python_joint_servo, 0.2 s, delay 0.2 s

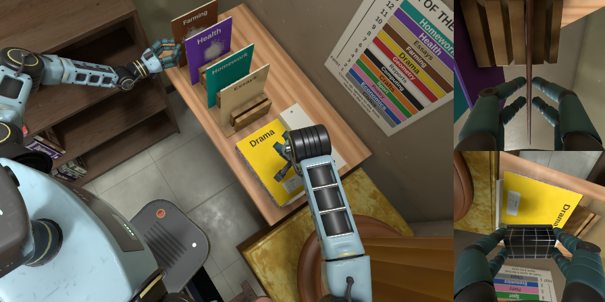R joints 107 51 -105 103 -93 75 142, 547 -208 1029, 26 0 -96, 1 100 0, 67, tips 19 -41 132, 19 42 132, -19 42 132, -19 -41 132. L joints 58 58 -104 74 -85 -46 78, 644 366 898, 98 -21 1, 21 98 4, 8, tips 19 12 131, 19 -13 131, -19 -13 131, -19 13 131. Torso joints 726. Base. Camera 246 -188 1724, 25 18 -95, 65 -76 3
right.servo_j([1.861, 0.893, -1.836, 1.793, -1.618, 1.317, 2.483])
right.gripper.move(0.067)
right.move_thumb(0.019, -0.041, 0.132)
right.move_index(0.019, 0.042, 0.132)
right.move_middle(-0.019, 0.042, 0.132)
right.move_ring(-0.019, -0.041, 0.132)
left.servo_j([1.005, 1.021, -1.814, 1.299, -1.477, -0.804, 1.358])
left.gripper.move(0.008)
left.move_thumb(0.019, 0.012, 0.131)
left.move_index(0.019, -0.013, 0.131)
left.move_middle(-0.019, -0.013, 0.131)
left.move_ring(-0.019, 0.013, 0.131)
torso.move(0.726)
base.move(0.000, 0.000, 0.000)

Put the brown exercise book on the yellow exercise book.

right.servo_j([1.861, 0.892, -1.836, 1.792, -1.617, 1.317, 2.481])
right.gripper.move(0.052)
right.move_thumb(0.019, -0.023, 0.130)
right.move_index(0.018, 0.010, 0.126)
right.move_middle(-0.018, 0.010, 0.126)
right.move_ring(-0.018, -0.010, 0.126)
left.servo_j([1.011, 0.991, -1.809, 1.263, -1.473, -0.788, 1.358])
left.gripper.move(0.000)
left.move_thumb(0.019, 0.007, 0.131)
left.move_index(0.019, -0.008, 0.131)
left.move_middle(-0.019, -0.007, 0.130)
left.move_ring(-0.019, 0.006, 0.130)
